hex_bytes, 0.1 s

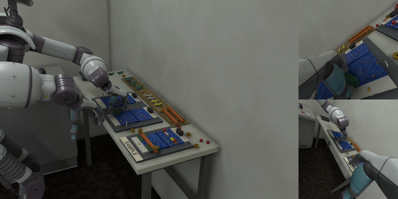R -242 629 1054, 0 100 0, 49 0 87, 119, tips 21 -14 152, 30 130 154, 6 130 155. L -162 785 1542, -9 99 12, -81 0 -59, 36, tips 21 -19 153, 22 -97 154, 8 -54 91. Base. Camera 824, 1 42 91, 100 -2 0

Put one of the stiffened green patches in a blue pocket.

8008008008008008000008008008008008008008008008007FE80380D7FD813800B3D800800800800800800800800800800800800
